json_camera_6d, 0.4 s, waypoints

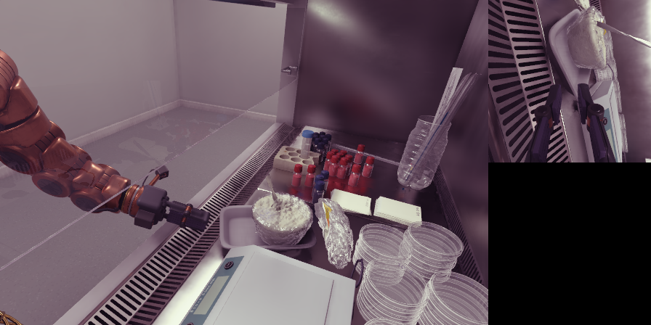R -94 126 611, 94 33 13, 32 -65 -69, 21. Camera 439, 4 -89 -46
{"arm": {"position": [-0.094, 0.126, 0.611], "rotation": [0.142, -0.688, 0.711, 0.323, -0.647, -0.691], "gripper": 0.021}}

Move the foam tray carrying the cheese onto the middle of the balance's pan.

{"arm": {"position": [-0.060, 0.137, 0.620], "rotation": [-0.069, -0.469, 0.880, 0.381, -0.828, -0.411], "gripper": 0.021}}
